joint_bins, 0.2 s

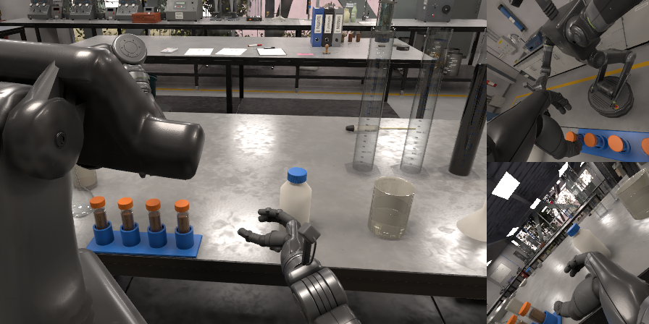R joints 55 6 -67 95 -147 22 -75, 440 255 108, -25 96 -9, 97 25 0, 56, tips 15 12 125, 23 82 125, 6 82 125, -10 40 66, -21 39 59. L joints 11 116 0 90 153 -103 -98, 295 438 227, 1 0 -100, 25 97 0, 59, tips 15 -9 124, 24 -84 125, 6 -84 125, -10 -41 66, -21 -39 60. Torso joints 255. Camera 8 -229 568, 57 69 -44, 77 -64 0

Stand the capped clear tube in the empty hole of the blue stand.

done
